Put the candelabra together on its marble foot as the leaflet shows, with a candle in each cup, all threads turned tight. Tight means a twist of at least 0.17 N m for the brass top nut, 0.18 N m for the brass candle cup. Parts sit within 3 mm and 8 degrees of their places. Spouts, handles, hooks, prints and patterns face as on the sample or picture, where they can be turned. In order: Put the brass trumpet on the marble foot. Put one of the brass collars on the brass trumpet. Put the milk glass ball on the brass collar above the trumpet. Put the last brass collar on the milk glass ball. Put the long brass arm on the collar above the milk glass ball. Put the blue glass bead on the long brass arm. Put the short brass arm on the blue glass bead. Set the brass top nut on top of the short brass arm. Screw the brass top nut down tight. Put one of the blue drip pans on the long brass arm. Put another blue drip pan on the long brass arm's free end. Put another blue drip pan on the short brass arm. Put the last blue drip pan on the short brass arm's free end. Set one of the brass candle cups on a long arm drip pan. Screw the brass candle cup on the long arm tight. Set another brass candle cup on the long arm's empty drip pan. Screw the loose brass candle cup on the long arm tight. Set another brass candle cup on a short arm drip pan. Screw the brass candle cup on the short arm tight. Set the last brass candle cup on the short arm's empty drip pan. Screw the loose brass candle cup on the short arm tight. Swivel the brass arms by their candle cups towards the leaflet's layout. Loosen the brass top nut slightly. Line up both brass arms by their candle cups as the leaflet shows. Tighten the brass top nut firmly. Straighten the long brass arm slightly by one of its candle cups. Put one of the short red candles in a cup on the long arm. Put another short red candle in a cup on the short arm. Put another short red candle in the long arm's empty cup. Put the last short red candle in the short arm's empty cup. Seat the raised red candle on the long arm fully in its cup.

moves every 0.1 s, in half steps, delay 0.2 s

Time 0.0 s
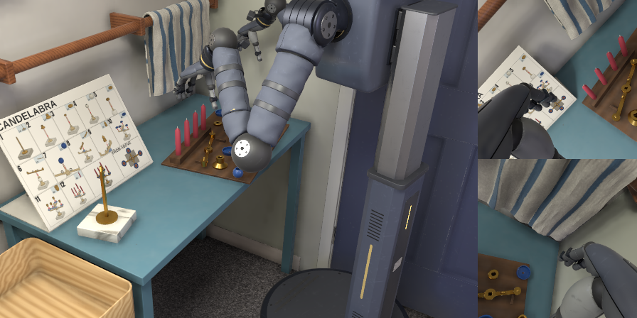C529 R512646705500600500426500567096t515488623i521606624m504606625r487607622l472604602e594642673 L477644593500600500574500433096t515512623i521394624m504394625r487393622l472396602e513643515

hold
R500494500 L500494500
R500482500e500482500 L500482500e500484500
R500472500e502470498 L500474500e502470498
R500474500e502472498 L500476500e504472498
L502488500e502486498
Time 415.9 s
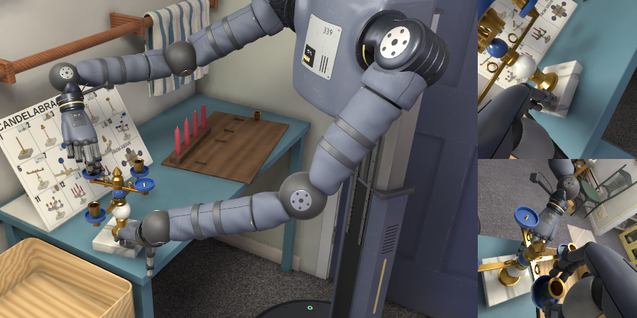C529 R413662529500600500548500412032t515523624i524570626m506570625r490540566l479539559e464610584 L447708497484598509549516414096t515512623i521394624m504393625r487393622l472396602e537637462

R502500500502478502500
hold
R500500504
hold
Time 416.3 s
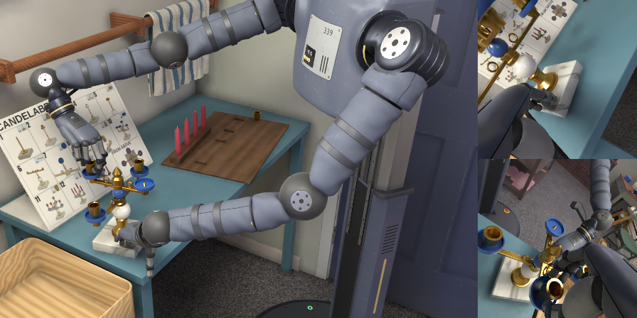C529 R414661528500600500584500446032t515523624i524570626m506570625r490540566l479539559e460600569 L447708496484598509549516414096t515512623i521394624m504393625r487393622l472396602e537637462

Rt500501500i500498500
Rt500505500i500494500m501496500 L500502500
R498500500500498498500 L500504500500498500500
R498502502t500505500i499494500m500496500 L500506500
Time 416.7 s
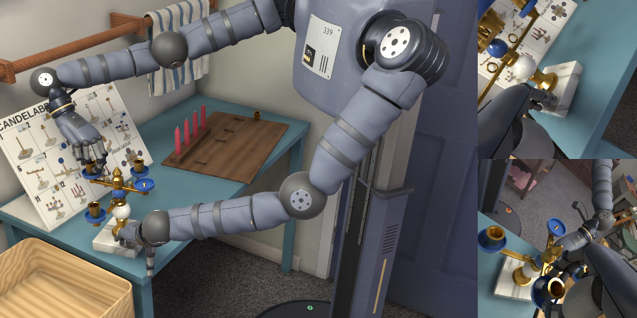C529 R413661529499600500584501446032t515523624i524570626m506570625r490540566l479539559e460600570 L447708497484598509549516414096t515512623i521394624m504393625r487393622l472396602e537637462

R500500500500498500500t500504500m500496500 L500508500
R500500500t500499500i499499499m500496500 L500506500
Rm500496500 L502506500
R498502500500518500500t501505499i500495499m500499500
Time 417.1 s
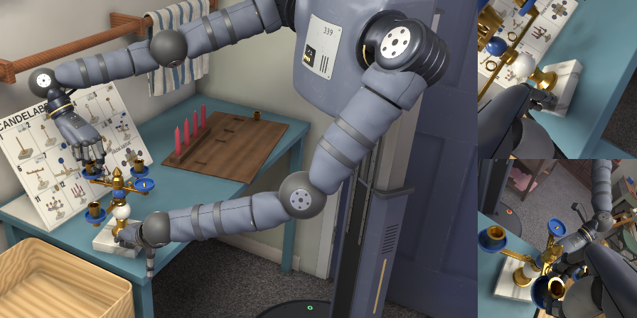C529 R413661529500600500585500447023t515528625i524565626m506565625r490540566l479539559e460599567 L447709497484598509550516415096t515512623i521394624m504393625r487393622l472396602e537637463

R498500500500544500500t501513497i499491498m500496498r500501498l500500498
R498500504498570500500t501517495i499490497m500495497r500500497 Lm500501501
R500500504498588500500t502518495i498490497m499494497r500500497l501500497
R500500502500598500500t503520494i498488497m499493497r500500497
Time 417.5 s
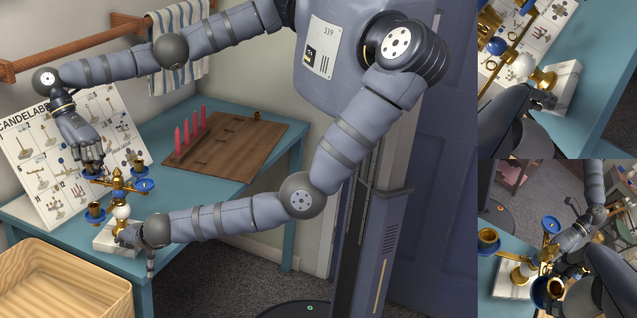C529 R413661528500600501576500435020t514528624i524564626m506563625r490540566l479539559e461604574 L447709497483598509550517415096t515512623i521394624m504393625r487393622l472396602e537637463

R500500500500604500500t505519494r500500497l501501498
R500500500498606500500r500500497l501500498
R500500500498604500500i498488496r500500497l500500498
R502500498500600500500e550542532 Lm499501501
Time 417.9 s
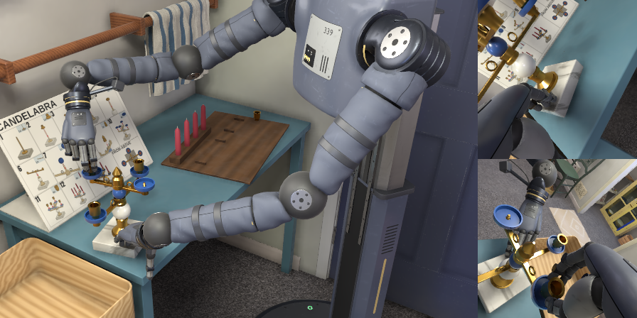C529 R413661529500600501514501401018t513530624i524564626m506563624r490540562l479540556e471618596 L447709497483598509550517415096t515512623i521394624m504393625r487393622l472396602e537637463

R500500498500600500500i498487496r500501497l500500498
R500500498500602500500e541546483
R500500498500604502500
R500500496502606500500r500501499l500501499
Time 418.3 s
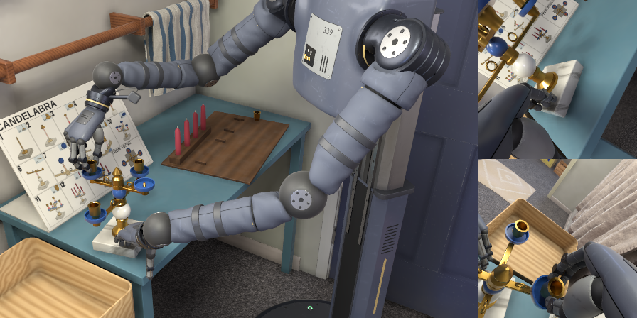C529 R413662529501600500440500420018t513530624i524564626m506563624r490540559l479540553e481627604 L447709497483598509550517415096t515512623i521394624m504394625r487393622l472396602e537637463

R498500496502606500500
R498500498502608500500
R498500498502608500500t505519494m500494498r499501499l500501499e500508398
R498500496502600500500e487490405 Lm500501500
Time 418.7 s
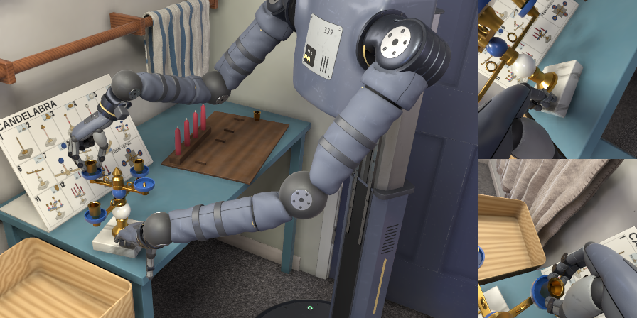C529 R413662529500600499401500486018t513529624i524563626m506562624r490541557l478540552e488636592 L447709497483598509550517415096t515512623i521394624m504394626r487393622l472396602e537637463

R498500498504584498500
R498500498504560498500 Lm501501500
R498500498502530500500
Rt507520494r500501500
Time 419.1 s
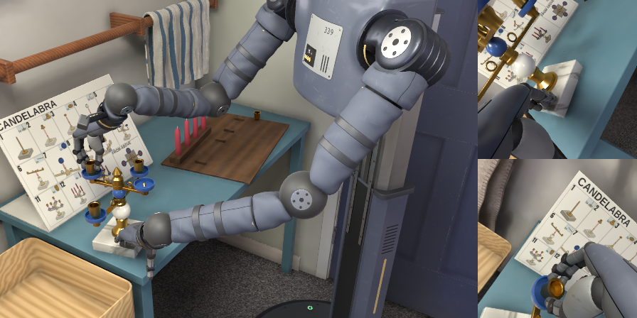C529 R413662529499600499417500556018t513529624i524563626m506562625r490542556l478541551e487636573 L447709497483598509550517415096t515512623i521394624m503393625r487393622l472396602e537637463

hold
hold
R498500498502498498500t505512497i499493498m500496499
Rt501502500i500499500m500499500 Lm501502501
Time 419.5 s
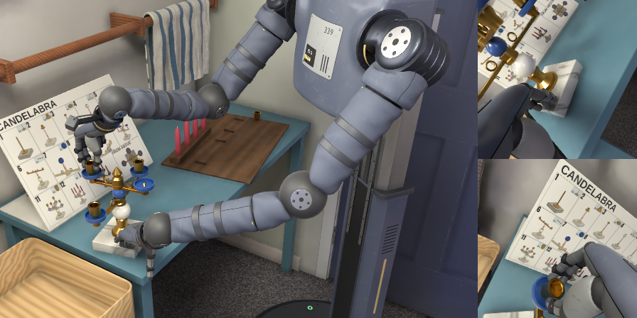C529 R413662529499600499425500567018t512529624i524563626m506562625r490543556l478541551e487635569 L447709497483598509550517415096t515512623i521394624m504393625r487393622l472396602e537637463

R498500500500498498500t500499500i500501500m500501500
R498500500500494500500t500498500i500503500m500503500
R498500500500474500500t500497500i500504500m500504500
R500500500500450500500t501495500i500507500m500506500r500499501l500499501
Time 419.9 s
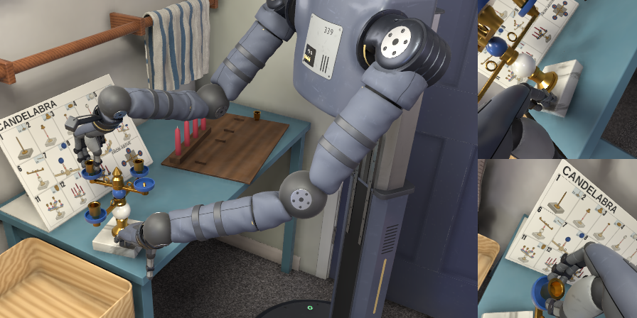C529 R413661529499600500425499566020t512528624i524563626m506563625r490543556l478541551e486635569 L447709497483598509550517415096t515512623i521394624m504393625r487393622l472396602e537637463

R500502500500428500500t503496500r500499502
R500502502500412500500t503498500i500503500r500497504l501498505e501502590 Lm500502500
R500500502500404500500t502500500r500498506l501499504
R500500500498402498500t501501500r500500504l501498504
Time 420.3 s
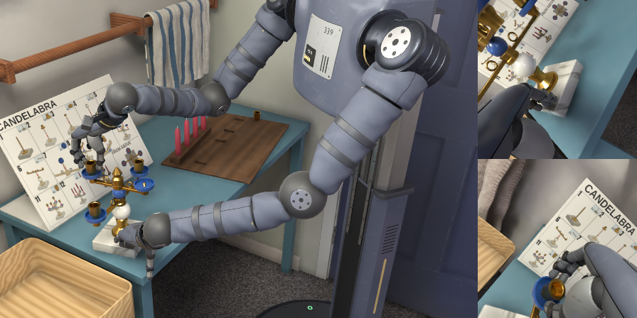C529 R413661528499600500410499543030t512523624i524569626m506568625r490542557l478541551e488637578 L447709497483598509550517415096t515512623i521394624m505393625r487393622l472396602e537637463

R500500500498402498500r500500503l501499503 Lm500502501
R500500500498406500500r500500502
R498500500498420500500r500500502
R498500500498440500500r500500502l500500501
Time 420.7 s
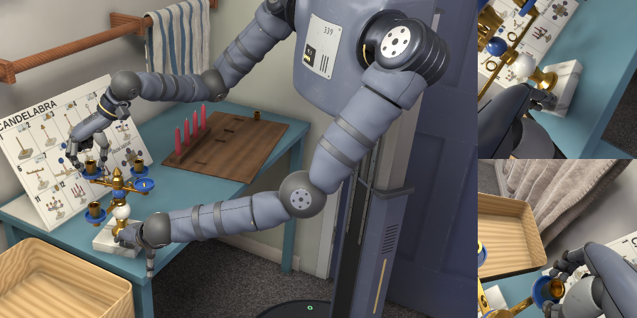C529 R413662529500600500404500472033t514523624i524571626m506570625r490541562l478539556e486633598 L447709497483598509550517415096t515512623i521394624m504394625r487393622l472396602e537637463

R498500500498466500500r500500502
Rl500501501
hold
hold
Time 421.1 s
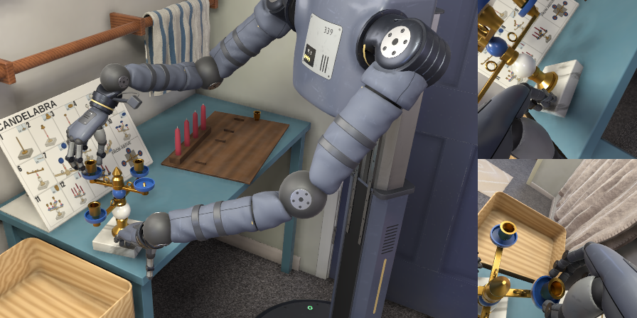C529 R413661529500600500433500426032t515523624i524571626m506570625r490540565l479538559e482628604 L447709497483598509550517415096t515512623i521394624m504394625r487393622l472396602e537637463

hold
hold
hold
R498502500
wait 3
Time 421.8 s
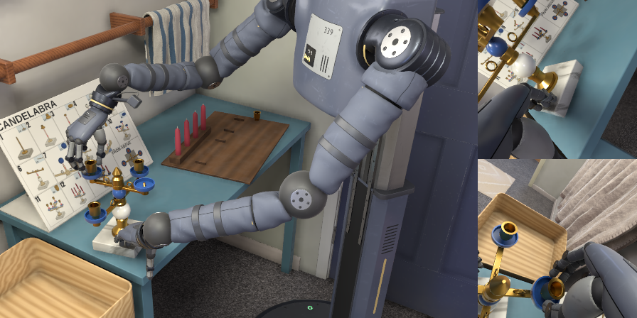C529 R413662529500600499433500425032t515523624i524571626m506570625r490540566l478539559e482628604 L447709497483598509550517415096t515512623i521394624m504394625r487393622l472396602e537637463

R500500500502498500500t500505500i500493499m500495500
hold
R500500500500498500500t500505500i500493500m500495500
R500498500500498500500t500499500i500495500m500495500
Ri500497500m500495500
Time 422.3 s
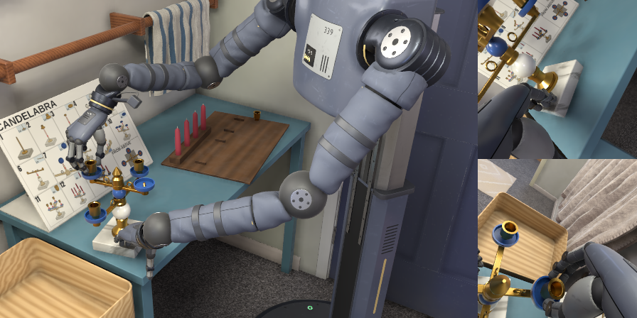C529 R413662529500600500434500425025t515526625i524566625m506566625r490540566l478539559e482627604 L447709497483598509550517415096t515512623i521394624m504394625r487393622l472396602e537637463

Rt501502500m501500500
R500502500500502500500t501510498i499495498m500497498r500500499
R500500500500506500500t502517496i498492498m500494497r500500497l501500497
R500500500500520500500t502521493i498489496m499491496
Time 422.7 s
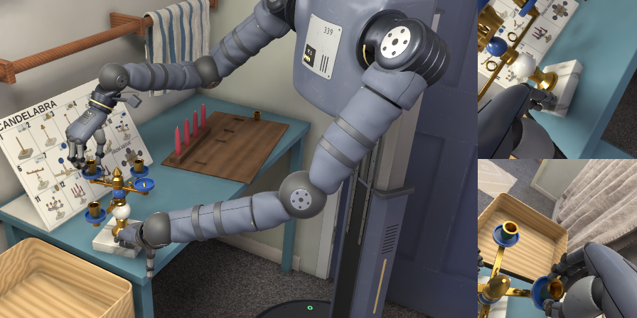C529 R413661528500600500435500424023t515525625i524563626m506563626r490540566l478539559e482627604 L447709497483598509550517415096t515512623i521394624m504394625r487393622l472396602e537637463

R500500500500534500500r500500497
R500500500500550500500t503517495i498490497r500500497l501501498
R498498500500560500500t505519495i498490497l501501498
R498498500500556500500t506520494i498489497m500490496r500500497l500500498
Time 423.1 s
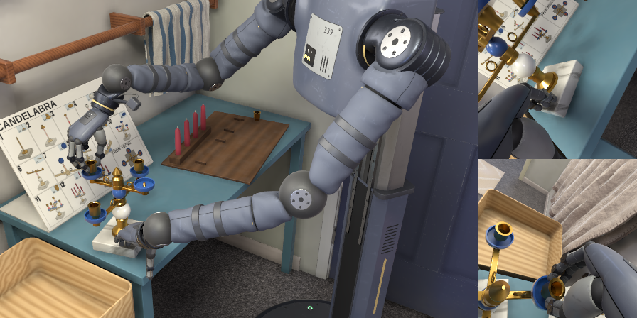C529 R413662529500600500424500435019t512528624i524562625m506563625r490540563l479539556e483629603 L447709497483598509550517415096t515512623i521394624m504394625r487393622l472396602e537637463

R498498500500544500500i498490497l500500498
R498500500500524500500t507521494r500501497l500500498
hold
R500498502t509521494r500501498l500501498
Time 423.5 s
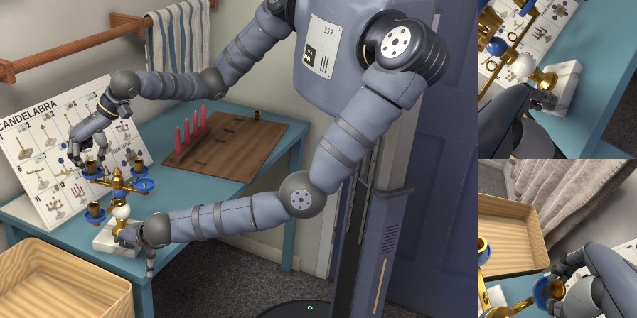C529 R413662528500600500405500469019t511528624i524561625m507563625r490540560l479540554e486634597 L447709497483598509550517415096t515512623i521394624m504393625r487393622l472396602e537637463

Lm500502501
R498500502502502500500
R498500502502510500500t509521494r500501499l500501499
R500500502500518500500
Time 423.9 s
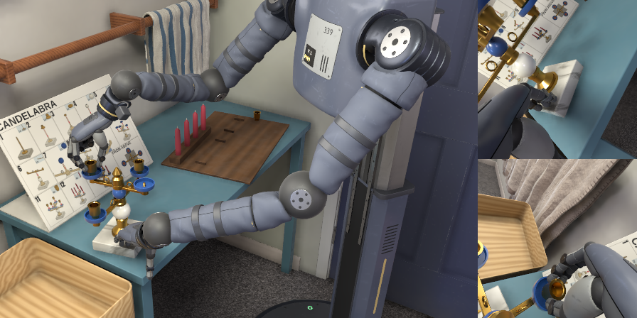C529 R413662528500600500404500472019t512528624i524560625m507563625r490541557l478541551e486634596 L447709497483598509550517415096t515512623i521394624m504394625r487393622l472396602e537637463

R500500502500522500500
R498500500500522500500t509521494r499501499
hold
hold
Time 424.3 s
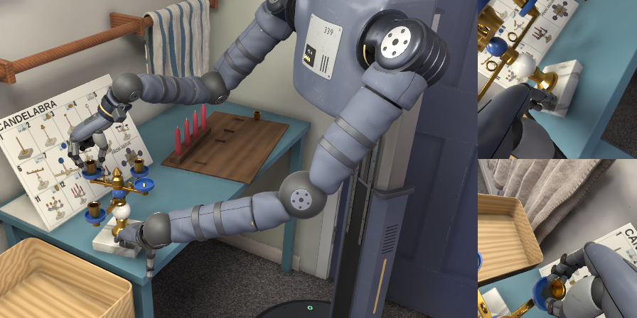C529 R413662528500600500401500484019t512528624i524560625m507563625r490542556l478542551e487635593 L447709497483598509550517415096t515512623i521394624m504394626r487393622l472396602e537637463

R500500502500502498500 Lm500502500
Rt510521494m499489496
hold
R500498502500502500500
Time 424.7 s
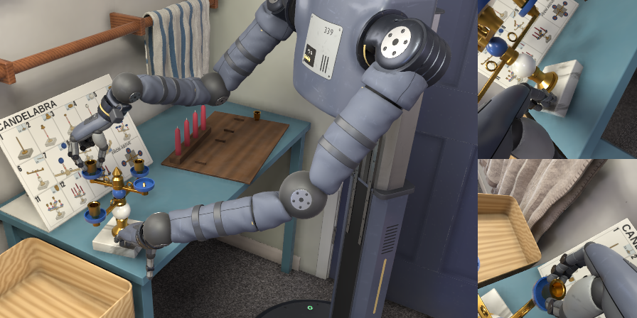C529 R413662528500600500401500488019t512528624i524560625m507564625r490543556l478542551e487635592 L447709497483598509550517415096t515512623i521394624m504393625r487393622l472396602e537637463

R500500502500510500500
R498500500500518500500
R500500500500522500500
R500500502500522500500
R500500502500514500500
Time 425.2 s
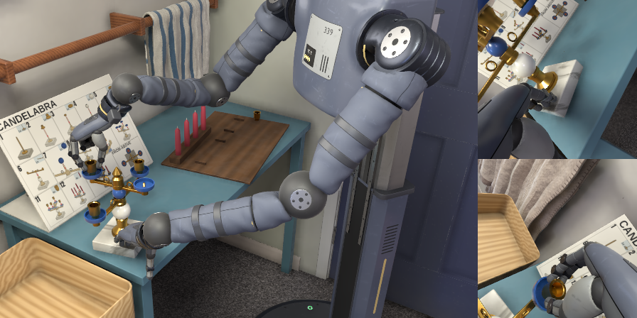C529 R413662528500600500400500494018t514528624i524560625m507564625r490543556l478542551e487636590 L447709497483598509550517415096t515512623i521394624m504393625r487393622l472396602e537637463

hold
Rt510521493m499488495
Lm500503501
R500500500500502500500
